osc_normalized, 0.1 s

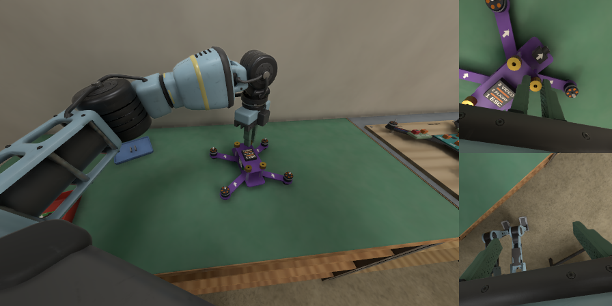R 366 -339 206, 0 0 -100, 0 -100 0, 110. L 604 91 74, -1 -1 -100, 94 -33 0, 17. Base. Head 19 44. Camera 216 27 386, 68 24 -69, 33 -95 0

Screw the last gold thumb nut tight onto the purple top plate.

[0.000, 0.000, 0.000, 0.000, 0.000, 0.000, -1.00, 0.000, 0.000, 0.000, -0.005, 0.001, -0.347, 0.77, 0.000, 0.000, 0.000, 0.000, 0.000]
